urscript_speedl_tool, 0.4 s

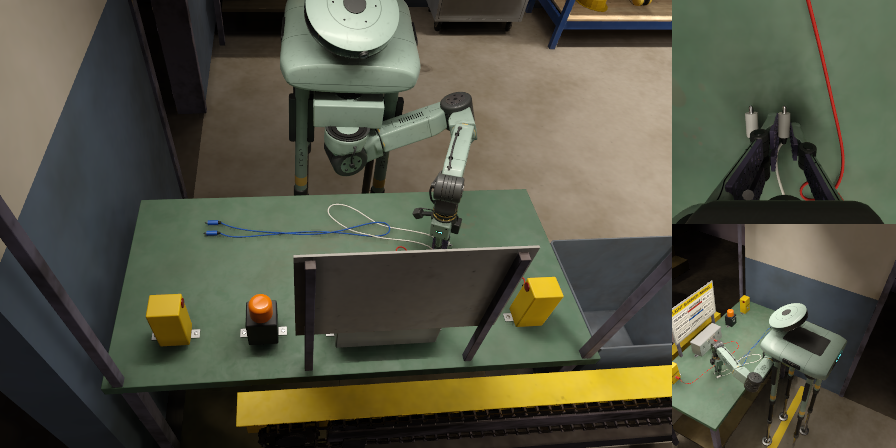R 357 1167 881, 10 99 -4, -40 0 -92, 14. Base. Camera 1187, 4 77 64, 100 -5 0

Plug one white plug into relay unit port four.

speedl(in_tool([-0.010, 0.019, -0.044, -0.01, 0.00, 0.09]), a=5)
rq_move(255)
set_base([0.000, 0.000, 0.000])
